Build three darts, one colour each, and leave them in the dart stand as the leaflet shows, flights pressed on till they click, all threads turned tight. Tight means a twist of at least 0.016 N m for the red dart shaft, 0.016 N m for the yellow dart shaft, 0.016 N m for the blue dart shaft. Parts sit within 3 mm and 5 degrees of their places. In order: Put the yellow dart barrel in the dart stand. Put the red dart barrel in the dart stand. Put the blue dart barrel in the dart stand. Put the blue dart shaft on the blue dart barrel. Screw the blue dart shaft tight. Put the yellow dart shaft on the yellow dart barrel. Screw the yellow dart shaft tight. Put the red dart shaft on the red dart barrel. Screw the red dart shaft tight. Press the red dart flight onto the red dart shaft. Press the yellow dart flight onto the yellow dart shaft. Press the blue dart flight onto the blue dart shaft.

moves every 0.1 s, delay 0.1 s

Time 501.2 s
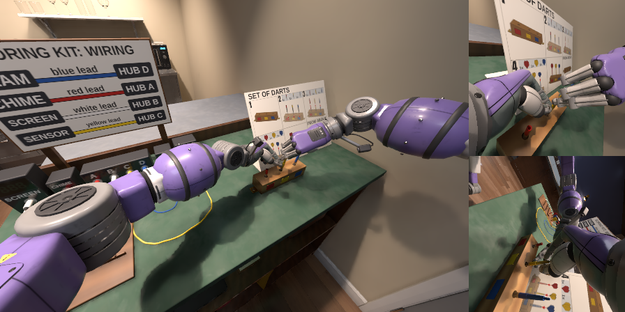C538 R543578352463582543413485453006t515531625i515562625m507544574r490540566e615532281 L539587354581559491489500401000t513458623i517451625m506456568r490459560e447551279 E476538

R502502498517493505500
R502502499512495504500
hold
R501501500501499500500
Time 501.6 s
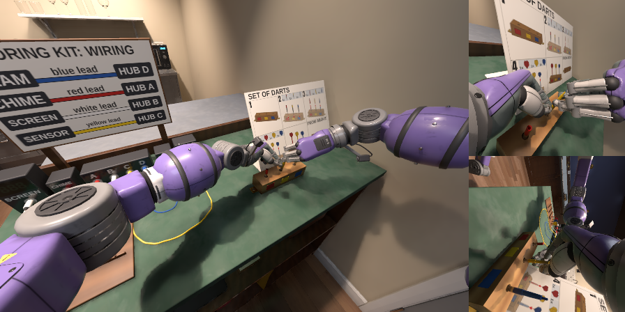C538 R543579351453568556419491442006t515531625i515562625m507544574r490540566e617530277 L539587354581559491489500401000t513458623i517451625m506456568r490459560e447551279 E476538

hold
Rt500503499i500499500
Rt500507499i500496500
Rt500506500
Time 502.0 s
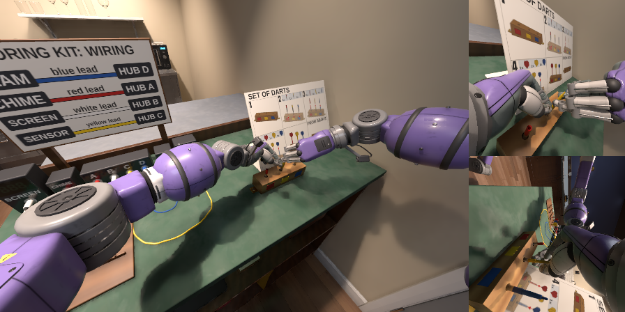C538 R544579351452567557419492442005t515533624i515561625m507544574r490540566e617530277 L539587354581559491489500401000t513458623i517451625m506456568r490459560e447551279 E476538

Ri500495500
Rt500498500i500495500
Ri500495500
Ri501495500
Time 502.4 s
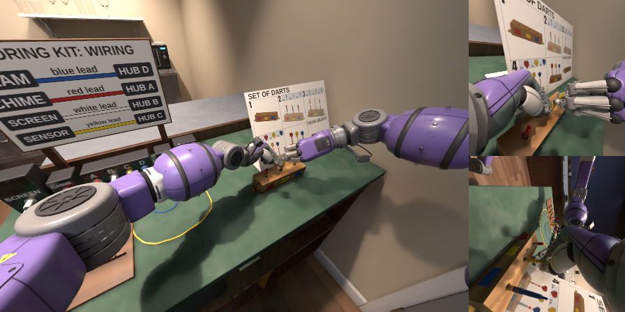C538 R544579351452567556419492442000t515535625i516556626m507544574r490540566e617530277 L539587354581559491489500401000t513458623i517451625m506456568r490459560e447551279 E476538

Rt501505499i501497499r500500499
R501500500t501510498i501493497m500500498r500500497
Rt501511497i501492496m500500497
Ri501494496m500500497r500500497
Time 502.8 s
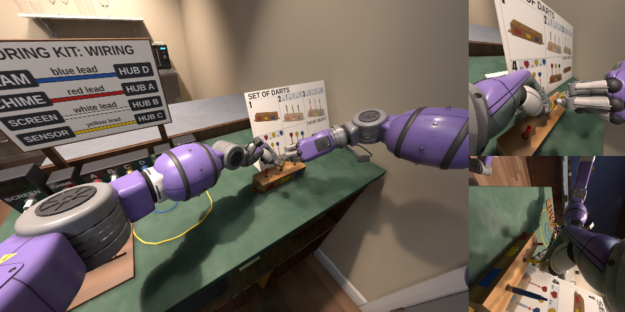C538 R543579351452567556419492442000t515536624i516552626m507544573r490540564e617530277 L539587354581559491489500401000t513458623i517451625m506456568r490459560e447551279 E476538

Rt501511497i501494497m500500497r500500497
Rt502518493i503485492m500500497r500500497
Rt503525489i505475487m500500497r500500497
R500500499500501500500t503526488i505474486m500500497r500501497
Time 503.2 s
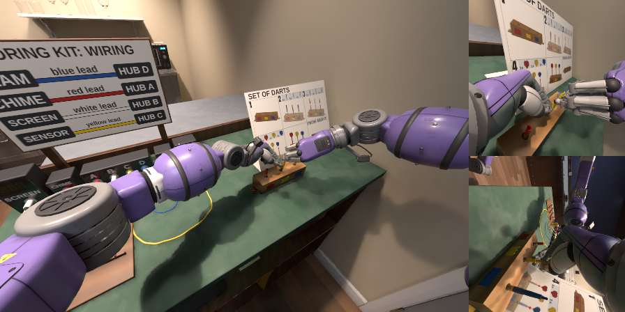C538 R544579351452567556419492442000t515538624i516554625m507544569r490540561e617530277 L539587354581559491489500401000t513458623i517451625m506456568r490459560e447551279 E476538

R500500499500503500500m500500497
R500500499499507500500t503526488m500500497r500501498
R499500499499512501500m500500497r500501498
R499499499499515501500
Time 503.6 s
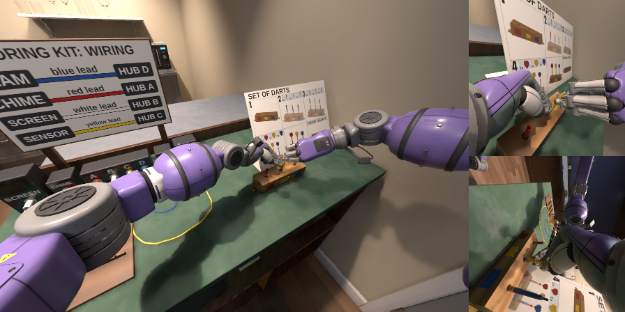C538 R543579351457568559415491448000t515538624i517553625m507544565r490541558e617529276 L539587354581559491489500401000t513459623i517451625m506456568r490459560e447551279 E476538

R499500499498515500500
R498500500498515500500m500501499r500501499
R499500500498516500500
R499500499498515500500
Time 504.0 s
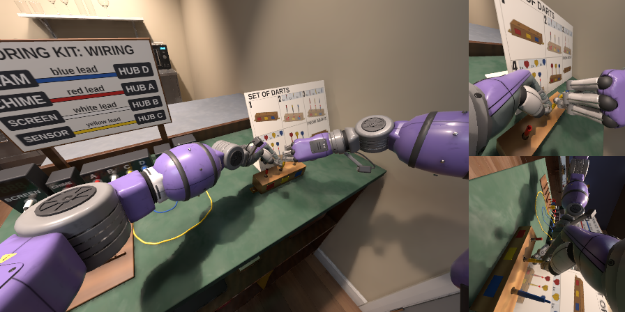C538 R543579351471569566406490468000t515538624i517553625m507545563r490542556e619526272 L539587354581559491489500401000t513458623i517451625m506456568r490459560e447551279 E476538

R499500500499515500500
R499500500499515501500e500490497
R500500500498515501500e498486500
R499499501499511501500
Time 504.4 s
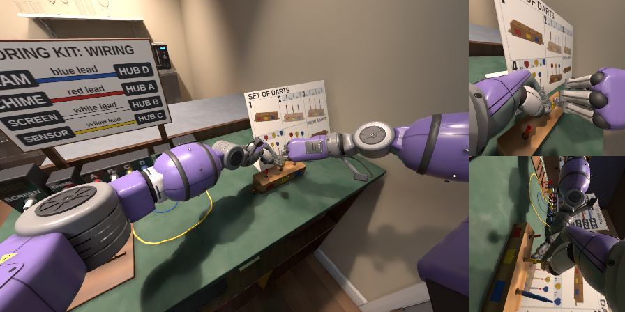C538 R543579351485571569401489491000t514538624i517553625m507545563r490543556e619522270 L539587354581559491489500401000t513458623i517451625m506456568r490459560e447551279 E476538

R499499501500505500500t505527488i504476488e498493502
Re500499500
R501499500
hold
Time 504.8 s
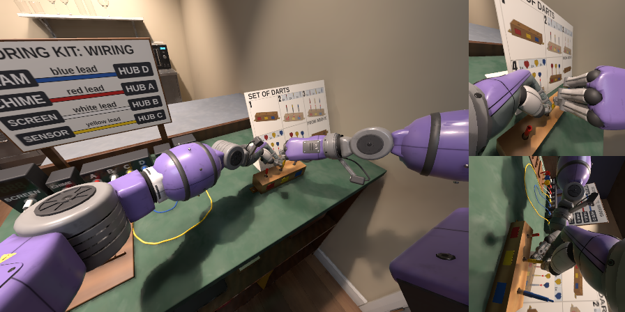C538 R543579351490571570401488498000t514538624i517552625m507545563r490543556e619519270 L539587354580559491489500401000t513458623i517451625m506456568r490459560e447551279 E476538

Rt505527488i504478488
Rt503513495i502489495
Rt500499500i500501500
hold
R501500500t500499500i500501500
